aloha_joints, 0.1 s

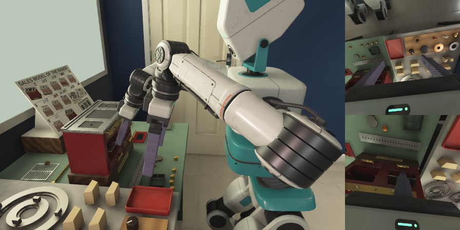R joints 112 -7 -104 69 -85 77 75, 546 95 174, 38 0 -92, -1 100 -1, 0. L joints 149 71 -116 121 -67 99 -132, 364 320 269, 20 0 -98, 0 100 0, 128. Torso joints 267. Base. Camera 252 819 592, 12 -92 -38, -99 -12 -1
[2.600, 1.239, -2.029, 2.109, -1.177, 1.728, -2.301, 1.00, 1.953, -0.129, -1.822, 1.196, -1.490, 1.335, 1.305, 0.00, 0.267, 0.000, 0.000, 0.000]

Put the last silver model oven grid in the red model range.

[2.600, 1.239, -2.029, 2.109, -1.177, 1.727, -2.301, 1.00, 1.938, -0.144, -1.824, 1.132, -1.491, 1.334, 1.259, 0.00, 0.267, 0.000, 0.000, 0.000]
